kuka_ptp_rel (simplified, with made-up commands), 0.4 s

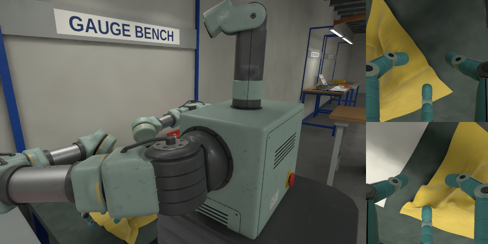R joints 84 19 -94 112 -133 111 149, 414 -45 906, 0 -7 -100, 3 100 -7, 62, tips 0 -39 147, 34 19 147, -34 19 146. L joints 83 40 -92 126 -135 111 144, 391 166 907, 0 6 -100, -6 100 6, 61, tips 0 38 147, 33 -19 147, -33 -19 147. Torso joints 374. Base. Camera -167 452 1372, 62 -74 -26, -77 -64 0

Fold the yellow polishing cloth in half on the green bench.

R: PTP_REL {A1 -0.38, A2 -0.42, A3 -0.23, A4 -0.89, A5 -0.25, A6 -0.37, A7 -0.23}
R: GRIP(61.9)
L: PTP_REL {A1 -0.37, A2 -0.80, A3 -0.62, A4 0.41, A5 -0.63, A6 0.05, A7 2.27}
L: GRIP(61.8)
